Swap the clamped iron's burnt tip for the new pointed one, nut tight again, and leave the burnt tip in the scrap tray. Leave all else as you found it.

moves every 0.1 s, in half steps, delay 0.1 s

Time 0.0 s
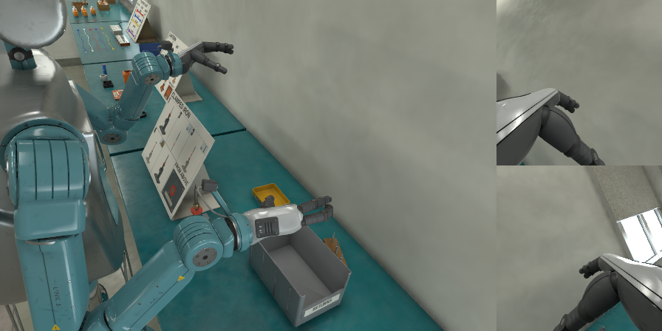C534 R529608388547528584587472461096t515488623i521606624m504606625e432646333 L488576504599515493490524403096t515512623i521394624m504394625e398634503

hold
Lm500502500
Li498500500m500519499
Li496500500m500544485
Li495500500m501556462
Li496500500m502543456
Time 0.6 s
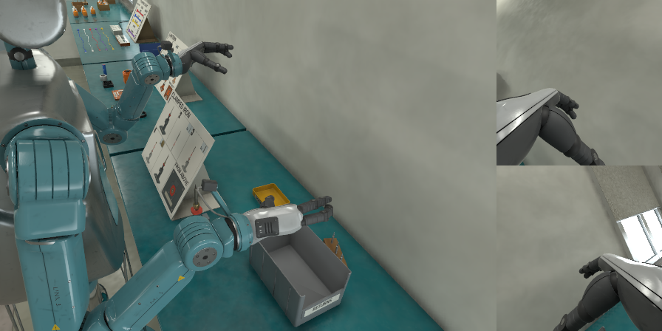C534 R529608388547528584587471461096t515488623i521606624m504606625e432646333 L488576504599515493490524403087t515512623i519395624m504425619e398634503

Lm502520467
hold
Lm501502493
Lm500500495
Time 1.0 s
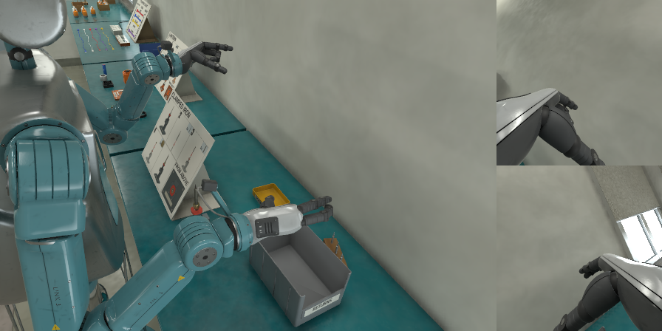C534 R529608388547528584587471461096t515488623i521606624m504606625e432646333 L488576504599515493490524403071t515512623i516395624m506456579e398634503

Rm500498500
Ri498500500m500481499
Ri496500500m500456485
Ri495500500m501444462
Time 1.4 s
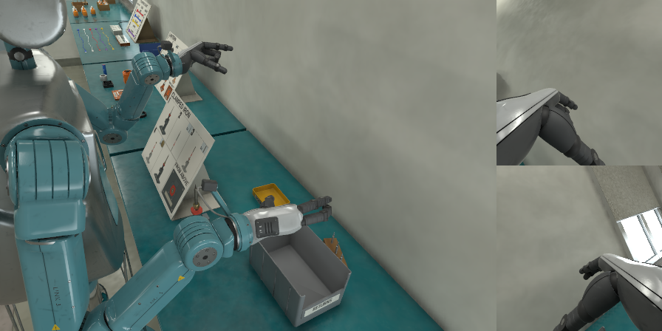C534 R529608388547528584587472461096t515488623i520606624m504596625e432646333 L488576504599515493490524403072t515512623i516395624m506456574e398634503

Ri496500500m502457456
Rm502480467
hold
Rm501498493
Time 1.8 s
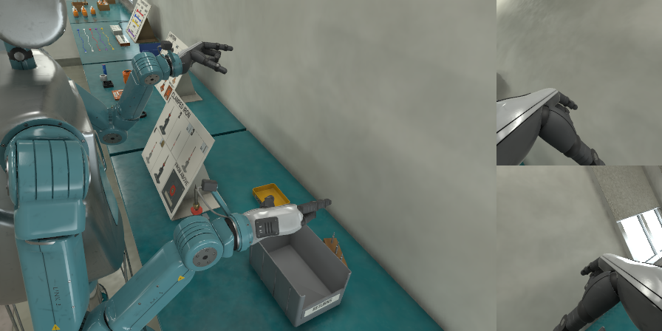C534 R529608388547528584587471461072t515488623i516605624m506544580e432646333 L488576504599515493490524403072t515512623i516395624m506456574e398634503

Rm500500495
B496498500
B484494502
B470489503
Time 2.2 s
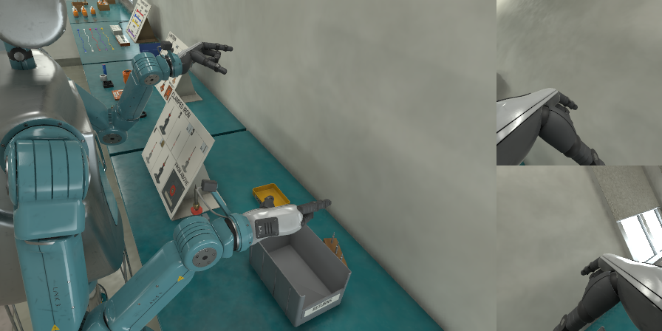C534 R529609387547528584588472461072t515488623i516605624m506544575e431646333 L488577504599515493490524403072t515512623i516395624m506456574e398634502

B457485504
B450482505
B449481506
B453482505
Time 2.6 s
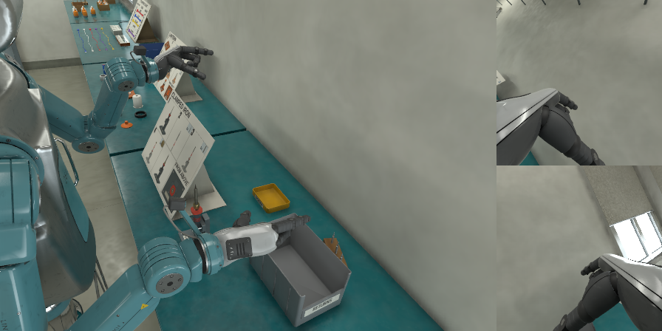C534 R515608373546528585588471462072t515488623i516605624m506544574e421646320 L473576489599515495491524403072t515512623i516395624m506456574e385634489

B462486504
B475491503
hold
hold
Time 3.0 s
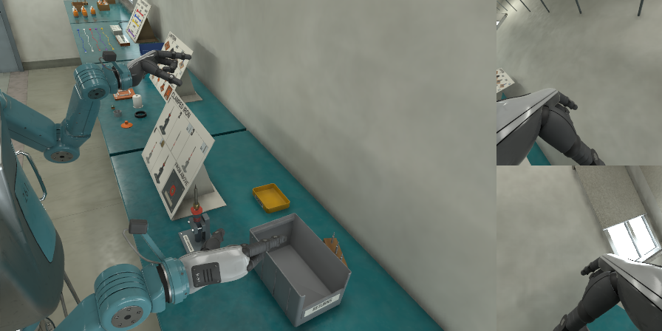C534 R505608362545528585588471463072t515488623i516605624m506544574e410646306 L461576478599515496492524403072t515512623i516395624m506456574e372634475

hold
hold
hold
hold
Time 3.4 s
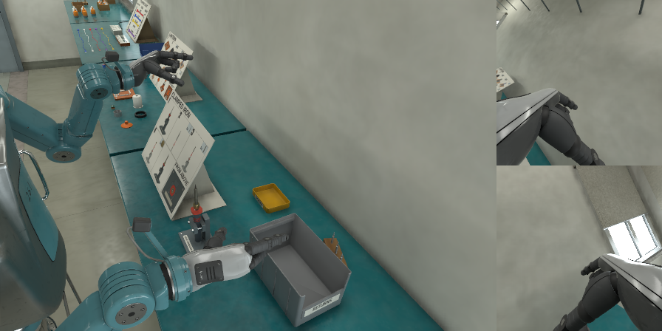C534 R506608363545528585588471463072t515488623i516605624m506544574e410646307 L462576479599515496492524403072t515512623i516395624m506456574e372634475

hold
R496510517499492503500t500503501i500493502 L500518494500506504500t500497501i500507502
R489520535500484506500t500508501i500487501 L496536486500514511500t500492501i500513501
R481534558499474509500t500511501i500484501 L494560481501522517500t500489501i500516501
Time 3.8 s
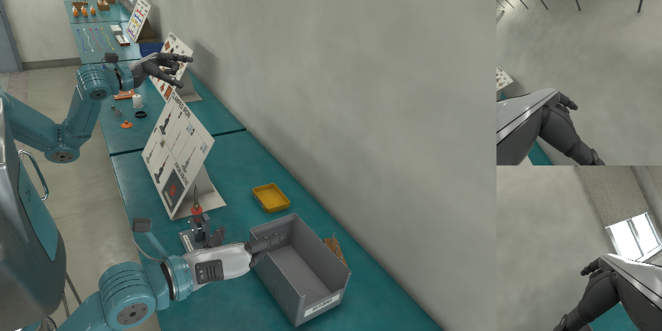C534 R505610366541529587590473466069t515489623i516602625m506544574e410646306 L462579478598517493489524404069t515511623i516398625m506456574e371634475

R475542575498466512500t500511501i500488500 L494578476500528522500t500489501i500512500e431502522
R474550587499462513500t500512500i500495500 L494592470499534524500t500488500i500511500e423496528
R473550591500460515500 L495596467498536527500t500488500i500513500e428488530
R473552591498458516500t500508501i500490500m500500499 L495598467498536527500t500489500i500512500e437482531
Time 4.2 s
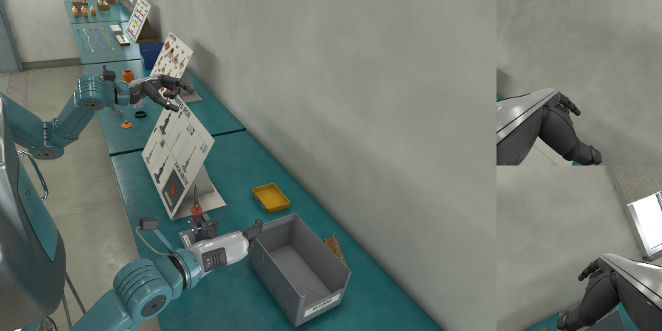C534 R499619382516531594598481489047t515503625i516588625m506544574e415645302 L460596471591532473465520408046t515497625i516415625m506456574e358635479

R473554591497456514500t500501500i500498500m500499500 L495598467498536527500t500489500i500512500e446476531
R472554594498458516500t500502500i500498500 L497600467501536528500t500490500i500512500e457472533
R472552594498458516500t501516499i501487499m500500498 L497598467500536526500t500490500i500507500
R473554591499460513500t500499500i500501500m500501500 L499596468499534524500t500491500i500505500
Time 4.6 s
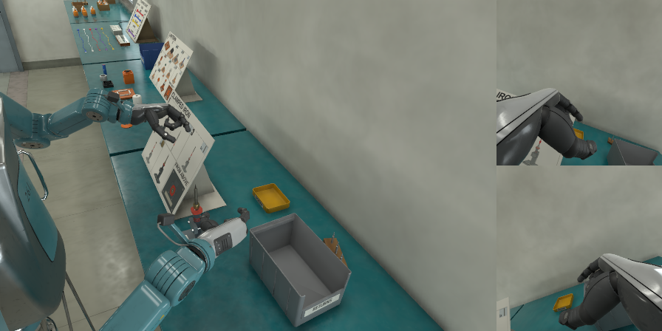C534 R492630402484533593598492520041t515508625i516584626m506543574e428642301 L459618463573548451440511421025t515484625i516430626m506456574e347631485

R475558586498464512500t500502500i500498500 L502594469499530522500t500490500i499503500
R478562572499474509500t499494500i499508500m500500501 L507584469501520517500t500498499i500505499
R480560556500484506500 L511574474500512511500t501487496i502517495m500500498
R485552537499492503500 L512556478t500497500i500501500m500501500
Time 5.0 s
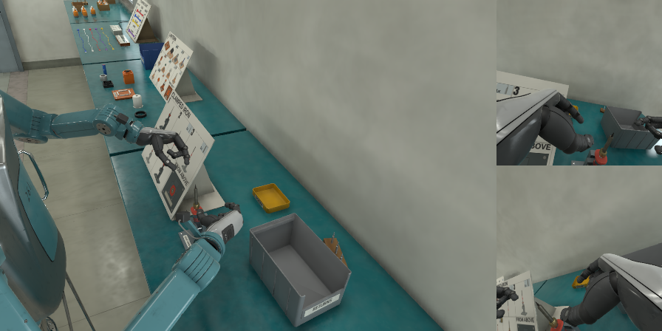C534 R486643419461531587591499541037t515511625i516582625m506544574e440640307 L459637456555557439426501433014t515475624i516435625m506456574e345628488

R490538522 L511538485t501491498i501506498m500500499
R496520510 L506518493t501482495i502513495m500500498
Lt499503501i499496501m500500501
L500500500t499506502i498490503
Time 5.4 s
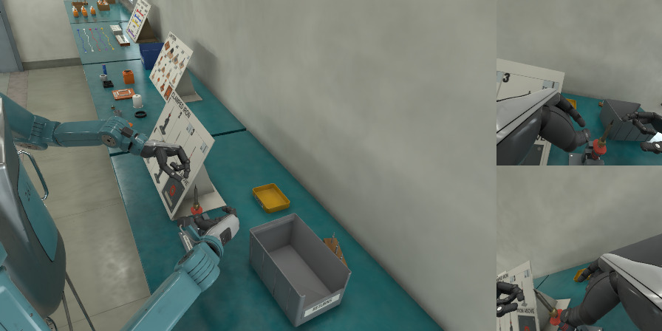C534 R484650423459531586590500544039t515510625i515584625m506544574e440641312 L461644453554557438425500434000t516461621i517448621m506456572e347631484

Lm500500502
hold
hold
hold
R491508515513498499500
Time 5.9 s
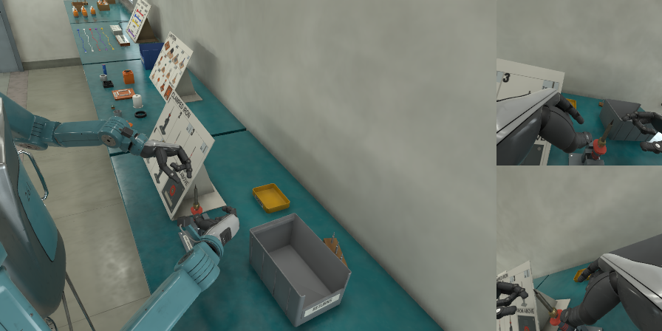C534 R484650423459531586590500543039t515510625i515584625m506544574e440641312 L461644454554557438425500434010t515471624i515435625m506457574e347631484

R482516529527498497500
R478524540534500494500
R476526545536502493500
R473524548534502494500
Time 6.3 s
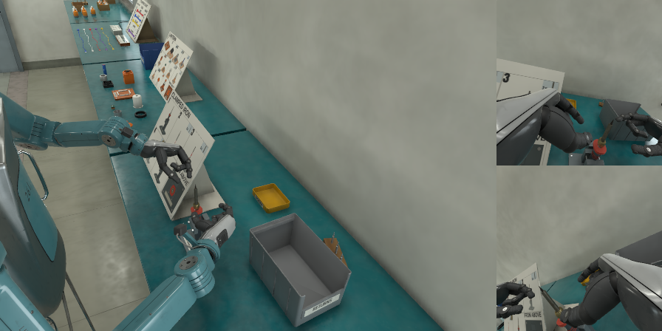C534 R481652428458518589589492544039t515510625i515584625m506544574e435644318 L461644453554557438425500434010t515471624i515435625m506457574e347631484

R473520548531502496500
R478512542520502496500
R485506532
R493502518
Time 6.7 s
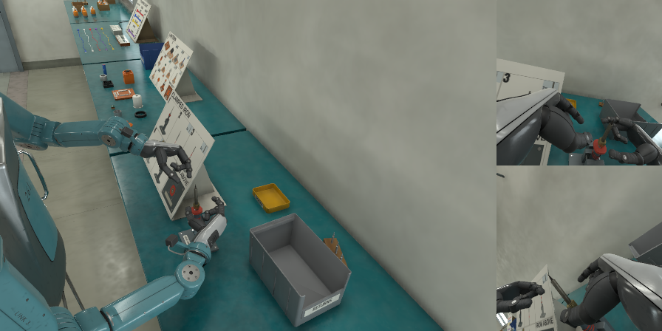C534 R476655438460500592590480539039t515510625i515584625m506544574e422649337 L461644454554557438425500434010t515471624i515435625m506457574e347631484

hold
hold
hold
hold
hold
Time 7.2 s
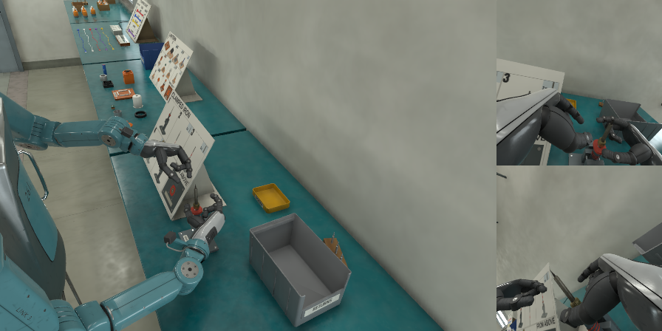C534 R475656440460500592590479539039t515510625i515584625m506544574e422649339 L461644454554557438425500434010t515471624i515435625m506457574e347631484

hold
R488502544e507496527
R479502580e519490551
R497500571e531486543
R519500531500500500500e538488519
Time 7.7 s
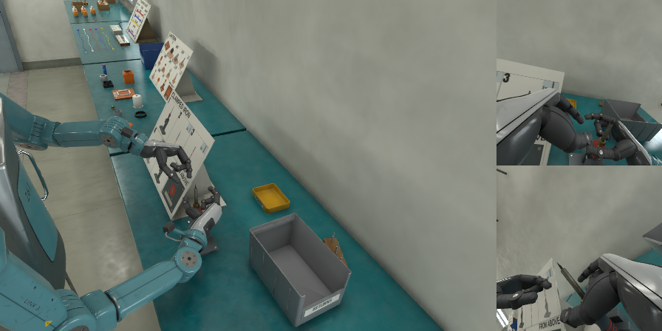C534 R472656451459500591589479540039t515510625i515584625m506544574e424648344 L461644454554557438425500434010t515471624i515435625m506457574e347631484

R529502492e536494492
R533500469t500502500
R533500460t499505500
R530500457t499507500
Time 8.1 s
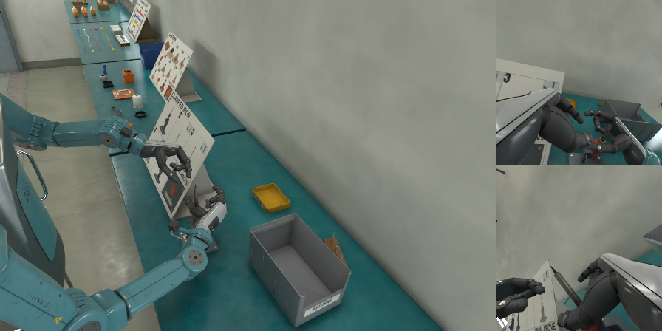C534 R476656449460500592590479539045t517503624i515584625m506544574e429646344 L461644454554557438425500434010t515471624i515435625m506457574e347631484

R526500459t498509500
R517500463t497510500
R494500470t497513500
R471500488t497514500
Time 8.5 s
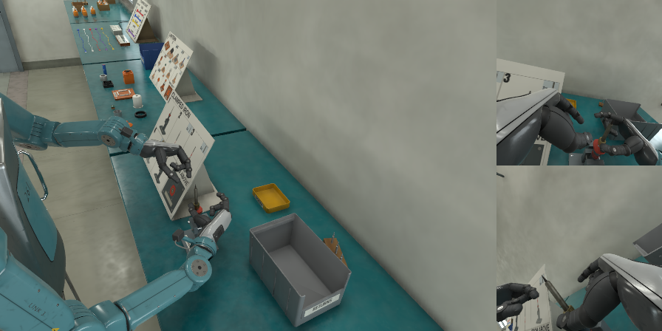C534 R479656442460500592590479539046t516503624i515584625m506544574e430647339 L461644454554557438425500434010t515471624i515435625m506457574e347631484

R461500536t498512500
R467498577t499505500
R494498568t501497500
R519500531t501494500
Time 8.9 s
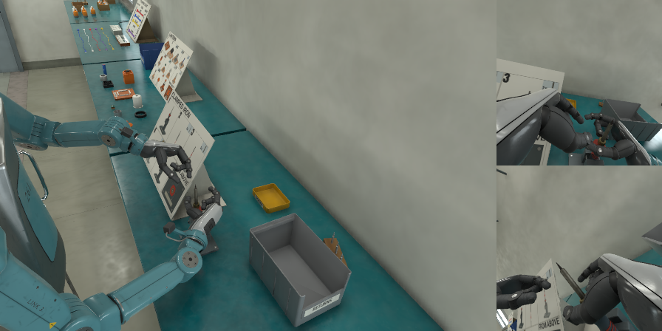C534 R473656451459499591589479540032t514516624i515584625m506544574e426647342 L461644454554557438425500434010t515471624i515435625m506457574e347631484

R528500490t501494500
R531498470t500499500
R532500458e522500465
R530500457t499505501
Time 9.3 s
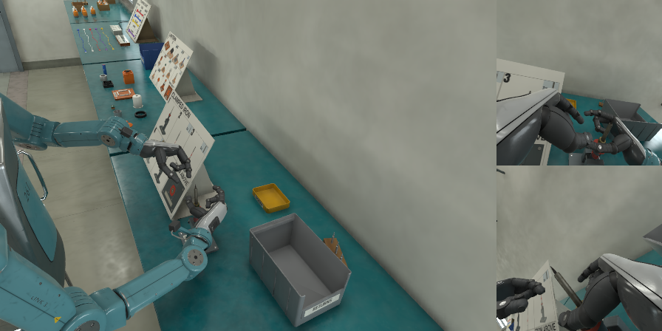C534 R477656449460500592590479539045t516504624i515584625m506544574e428646345 L461644454554557438425500434010t515471624i515435625m506457574e347631484

R524500459t498507501
R515500463t498509501
R492500471t498512501
R472500479t498514500
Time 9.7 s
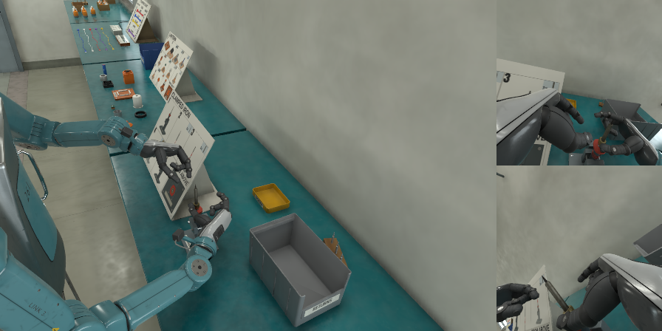C534 R479656442460500592590479539046t516503624i515584625m506544574e430647339 L461644454554557438425500434010t515471624i515435625m506457574e347631484

R474500489t498511500
R488500496t500502500
Rt501497500
Rt501495500
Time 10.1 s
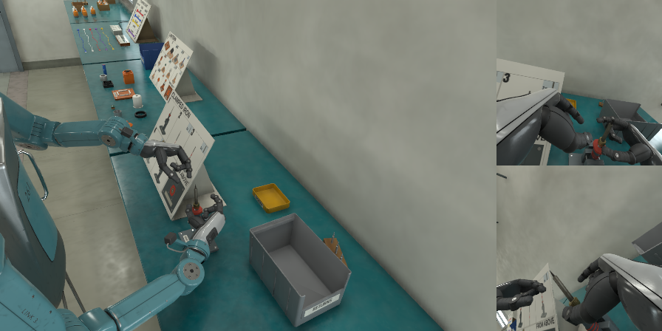C534 R475656440460500592590479539035t514514625i515584625m506544574e427648335 L461644454554557438425500434010t515471624i515435625m506457574e347631484

hold
hold
hold
R488500544
R478500583
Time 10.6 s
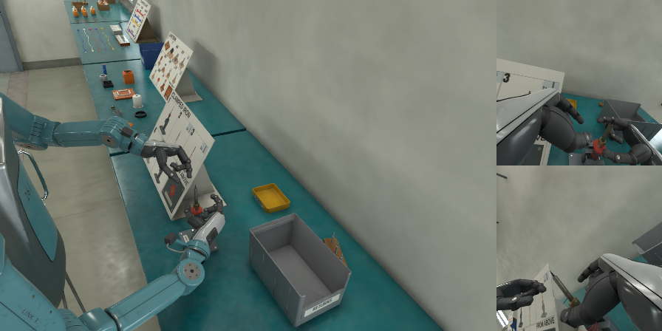C534 R475656440460500591589479540039t515510625i515584625m506544574e427648335 L461644454554557438425500434010t515471624i515435625m506457574e347631484

R493500572
R518500532
R529500492
R531500470
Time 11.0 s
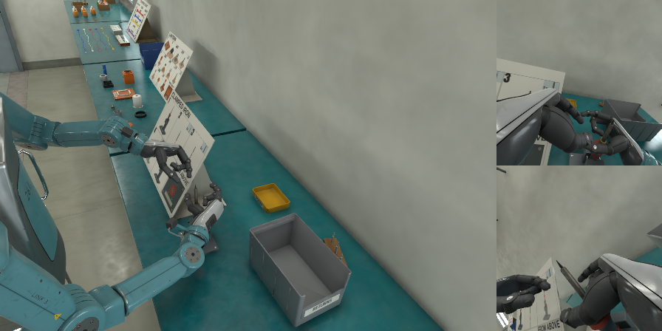C534 R474656452459499591589479540041t516508624i515584625m506544574e428646346 L461644454554557438425500434010t515471624i515435625m506457574e347631484

R530500459
R530500457t499507500e519502464
R524500459t498509500
R516500465t498511500
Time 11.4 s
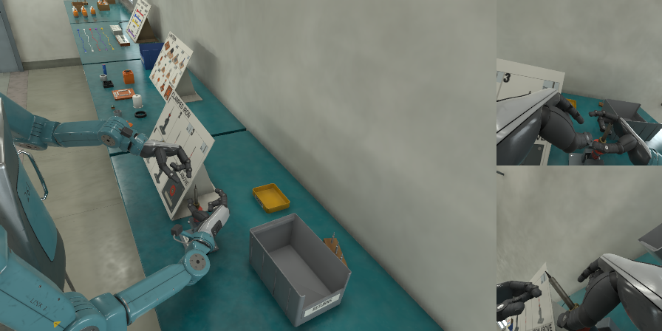C534 R478656446460500592590479539046t517503624i515584625m506544574e430647341 L461644454554557438425500434010t515471624i515435625m506457574e347631484

R493500473t497513500
R471500488t497514500
R462500533t498512500
R466498575t500505500
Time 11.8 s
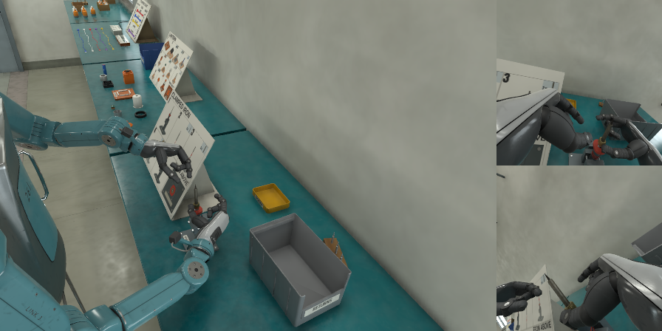C534 R477656441460500592590479539037t514511624i515584625m506544574e428648336 L461644453554557438425500434010t515471624i515435625m506457574e347631484

R492498568t501497500
R518500532t501494500
R531502491t501494500
R533500469t500498500
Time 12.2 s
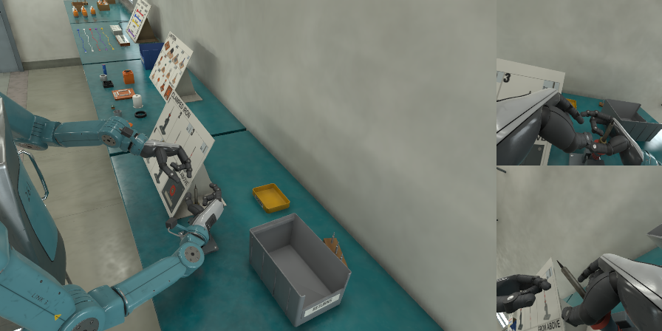C534 R474656452459499591589479540038t515510624i515584625m506544574e428646346 L461644454554557438425500434010t515471624i515435625m506457574e347631484

R532500458
R530500457t499505501
R524500459t498507501e518500466
R515500463t497510501
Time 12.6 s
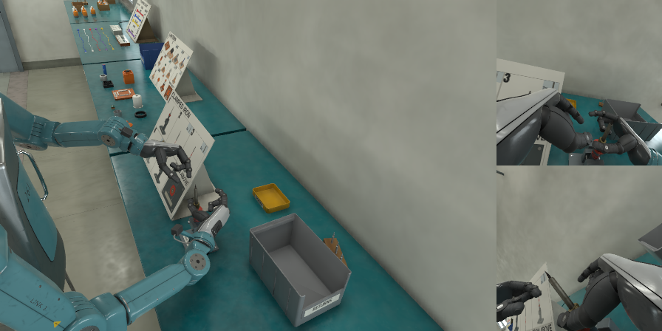C534 R478656446460500592590479539046t517502624i515584625m506544574e429647342 L461644453554557438425500434010t515471624i515435625m506457574e347631484

R492500471t497513501
R469500487t497514500 L502502499
R460500534t498512500 L506502493
R466500575t500503500 L511502485
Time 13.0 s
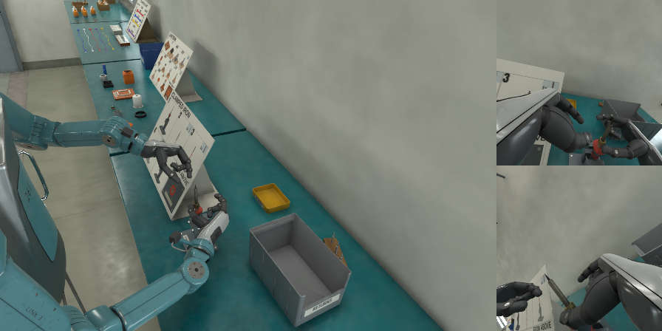C534 R477656441460500592590479539038t514511625i515584625m506544574e428648336 L461644453554557438425500434010t515471624i515435625m506457574e347631484

R494500568t501497500 L515504483500502500500
R519500531t502495500 L516504482
R529500492t501495500 L516504480
R531500470 L516502480
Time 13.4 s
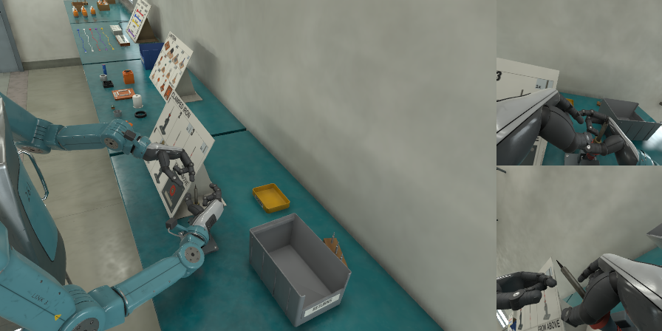C534 R474656452459499591589479540039t515509625i515584625m506544574e428646346 L464645450553557438424500435010t515471624i515435625m506457574e350633482

R533500460 L516504482
R530500457t499506500 L518504481e518506490
R524500459t499509500 L516506480
R515500463t498511500 L516504482
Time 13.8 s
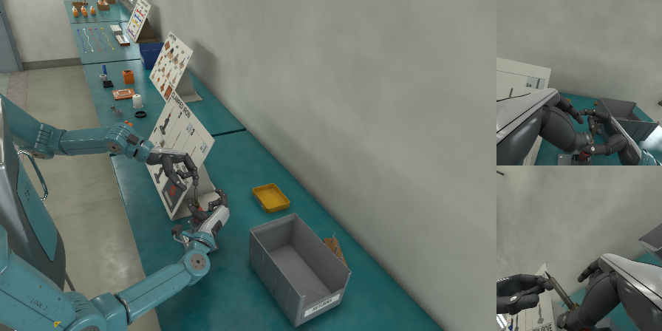C534 R478656446460500592590479539046t516502624i515584625m506544574e429647342 L467645446553557438424500435010t515471624i515435625m506457574e354635479

R494500470t498513500 L515504483
R471500488t497514500e482506473 L515504483
R460500534t498511500 L509502490
R468500574t499504500 L503500497502500499500
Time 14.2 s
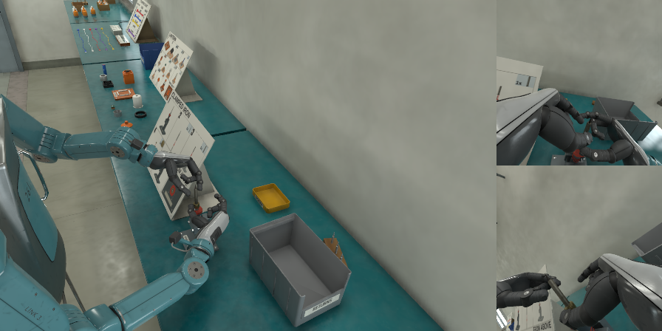C534 R477656441460500592590479539037t515511624i515584625m506544574e428648336 L470646442553557438424500435010t515471624i515435625m506457574e357637476

R494498568t501497500
R518500532t501494500
R529500492
R531500470t500499500
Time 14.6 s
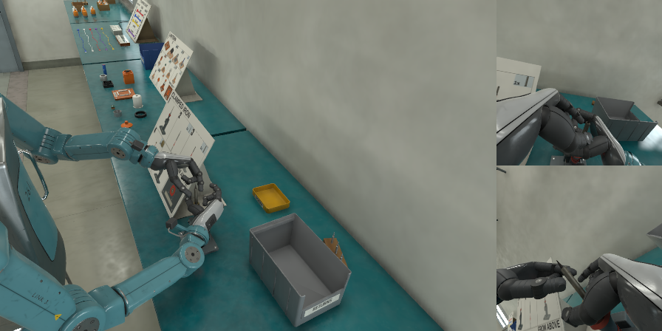C534 R474656452459499591589479540038t515510624i515584625m506544574e428646346 L470646442553558438424501435010t515471624i515435625m506457574e358637476

R530500459
R528500458t499506501
R524500459t498507501
R515500463t498510501
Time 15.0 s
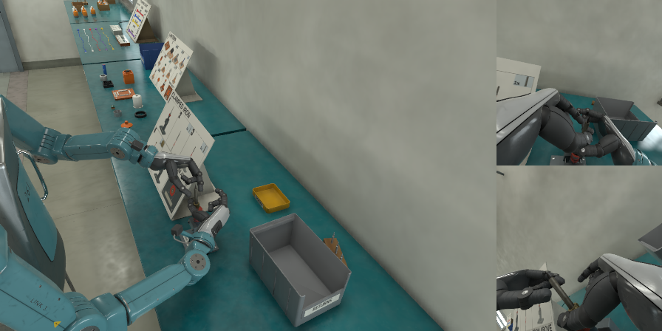C534 R478656446460500592590479539046t517503624i515584625m506544574e429647342 L470646442553558438424501435010t515471624i515435625m506457574e358637476

R494500470t498512501
R473500481t498514500
R474500489t498511500
Rt499503499e499502487
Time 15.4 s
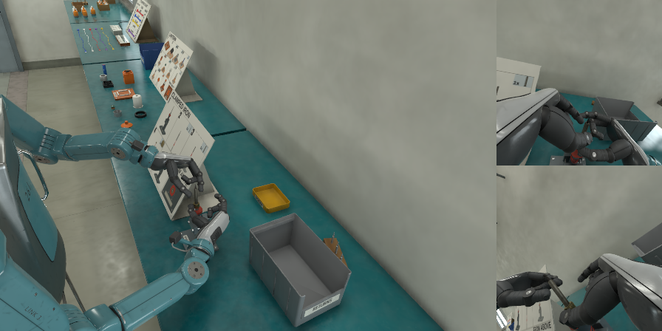C534 R477656440460500592590479539038t515511625i515584625m506544574e427648336 L470646442553558438424500435010t515471624i515435625m506457574e358637476

R497500499t500497500
Rt501495500
Rt501495500
hold
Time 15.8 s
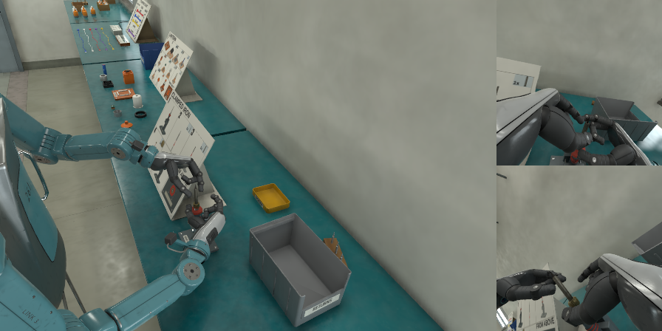C534 R475656440460500591590479539036t514512624i515584625m506544574e427648335 L470646442553558438424500435010t515471624i515435625m506457574e358637476

hold
hold
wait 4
R488500544
R480500582
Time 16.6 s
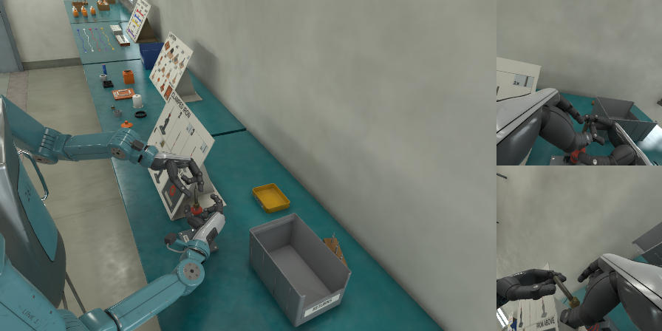C534 R475656440459500591589479540039t515509624i515584625m506544574e427648335 L470646442553558438424501435010t515471624i515435625m506457574e358637476

R493500572
R518500532
R529500492
R531500470
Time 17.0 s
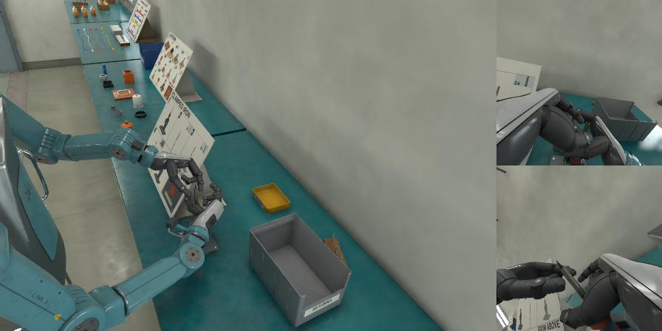C534 R474656452459499591589479540041t515508624i515584625m506544574e428646346 L470646442553558438424500435010t515471624i515435625m506457574e358637476

R530502459t499505500
R528500458t499507501
R522500460t498509501
R516500465t498511501
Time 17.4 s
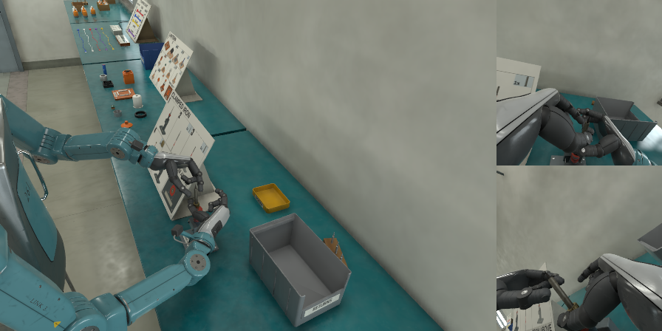C534 R478656446460500592590479539046t517502624i515584625m506544574e429647342 L470646442553558438424501435010t515471624i515435625m506457574e358637476

R495500472t498514500
R471500488t498515500e482508473
R460500534t498512500
R466500575
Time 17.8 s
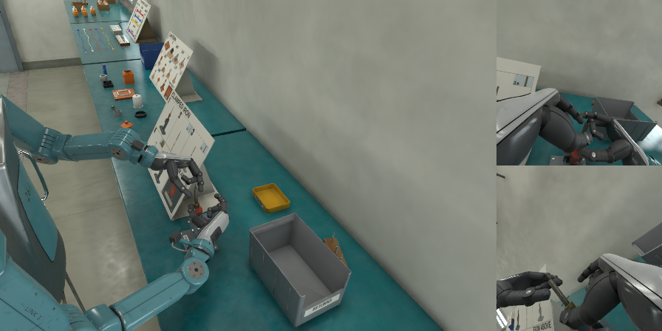C534 R477656441460500592590479539037t515511624i515584625m506544574e428648336 L470646442553558438424500435010t515471624i515435625m506457574e358637476

R492498568t501496500
R518500532t501493500
R531500491
R533500469t500498500
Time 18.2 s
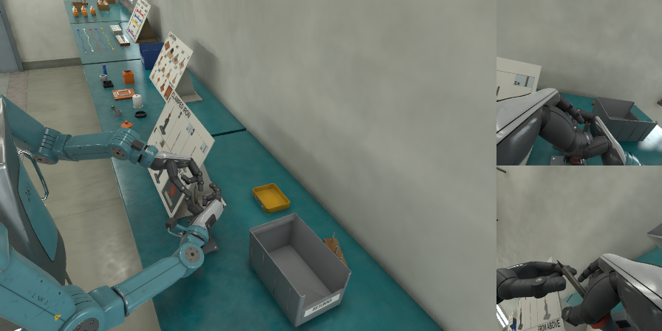C534 R474656452459499591589479540038t515510624i515584625m506544574e428646346 L470646442553558438424501435010t515471624i515435625m506457574e358637476

R531500461t499503500
R528500458t499506500
R524500459t498508500
R515500463t498510500
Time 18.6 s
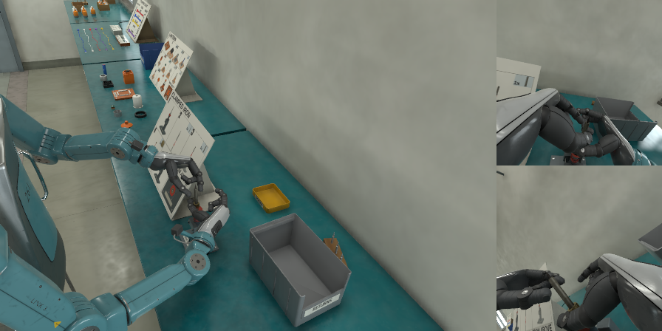C534 R478656446460500592590479539046t517503624i515584625m506544574e429647342 L470646442553558438424501435010t515471624i515435625m506457574e358637476

R494500470t497512501
R472500479t498513501
R474500489t498511500
Rt500503500
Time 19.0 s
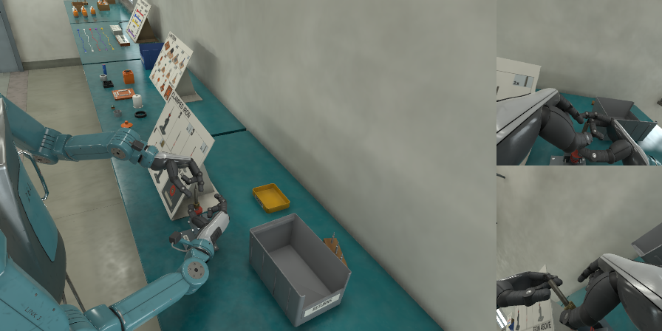C534 R477656440460500592590479539038t514511625i515584625m506544574e427648336 L470646442553558438424500435010t515471624i515435625m506457574e358637476

Rt501497500
R500500500t501495500
hold
Rt500497500
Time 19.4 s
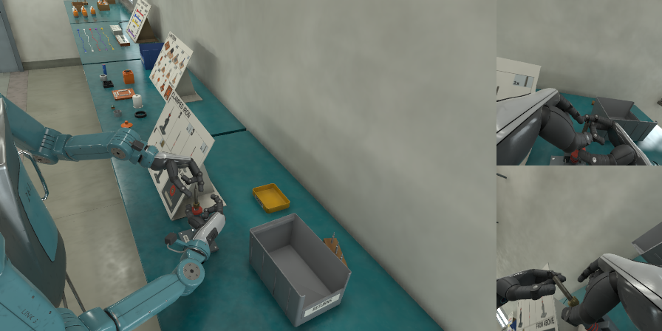C534 R475656440460500591590479539037t515512625i515584625m506544574e426648335 L470646442553558438424500435010t515471624i515435625m506457574e358637476

hold
Rt500499500
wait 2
R487500547e505494533 L499500498498500501500t500495500i500505500
R480498587 L501500497
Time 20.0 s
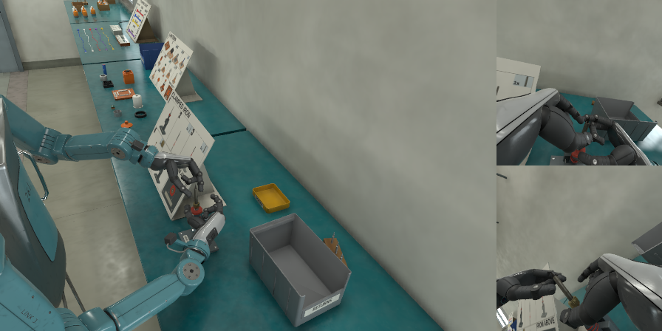C534 R475656440460500591589479540039t515509624i515584625m506544574e426648335 L470646442553558438424501435010t515471624i515435625m506457574e358637476

R495498576 L502500499i501505500
R518500533 Lt500496500i501506500
R529502492 Lt500497500i501505500
R531500472 Lt500497500i501505500
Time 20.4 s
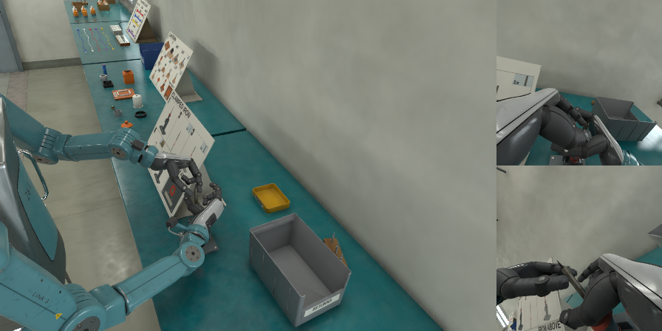C534 R474656453459499591589479540042t516506624i515584625m506544574e428646347 L470646442553557438424500435003t515466624i516441626m506457574e358637476

R534500462t499506500 Lt500496500i500501499
R530500457t498509501
R526500459t498511501 Lt499500500i500503499
R518500464t497512501 Lt500498499i501507499m500500498
